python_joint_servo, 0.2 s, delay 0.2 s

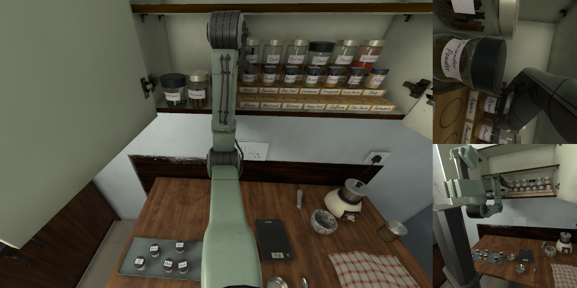R joints -24 73 102 -15 -106 -65, 741 189 863, 74 -45 -50, 57 82 9, 37, tips 19 18 149, 20 95 150, 8 53 89, -13 48 79. Torso joints 771. Base. Head 24 38. Camera 110 34 1004, 72 32 -62, 40 -92 0
arm.servo_j([-0.411, 1.279, 1.783, -0.266, -1.841, -1.141])
arm.gripper.move(0.037)
arm.move_thumb(0.019, 0.018, 0.149)
arm.move_index(0.020, 0.095, 0.150)
arm.move_middle(0.008, 0.053, 0.089)
arm.move_ring(-0.013, 0.048, 0.079)
torso.move(0.771)
base.move(0.000, 0.000, 0.000)
head.move(0.415, 0.664)

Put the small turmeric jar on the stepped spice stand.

arm.servo_j([-0.518, 1.263, 1.961, -0.436, -1.914, -1.191])
arm.move_thumb(0.019, 0.017, 0.149)
